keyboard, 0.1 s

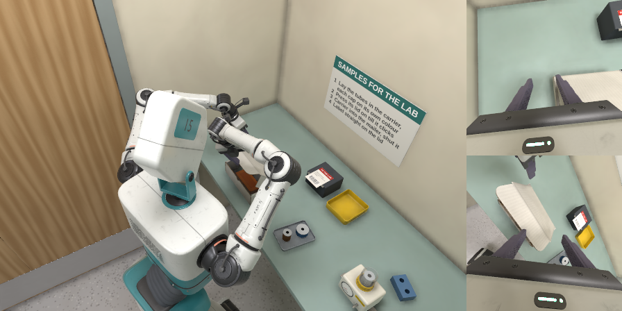R 60 968 926, 43 87 25, 90 -38 -23, 96. L 54 1054 1162, 38 90 20, 52 -3 -85, 62. Base. Camera 1196, 0 71 70, 100 0 0

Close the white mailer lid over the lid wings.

L> d18 f10 s8 k3 e1 j2 z27
